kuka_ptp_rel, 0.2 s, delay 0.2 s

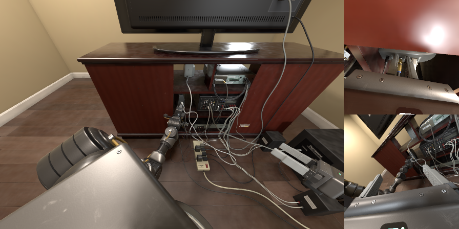R joints 37 26 -16 123 -61 -1 -85, 493 -48 489, 25 97 -7, 87 -25 -43, 110. L joints 16 5 17 86 13 -17 78, 667 516 255, 86 50 -9, 16 -9 98, 18. Torso joints 226. Head 45 41. Camera 110 59 812, 53 53 -66, 70 -71 0

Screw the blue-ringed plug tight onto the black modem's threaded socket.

L: PTP_REL {A1 3.65, A2 -1.97, A3 4.96, A4 -9.92, A5 -2.76, A6 16.80, A7 11.86}
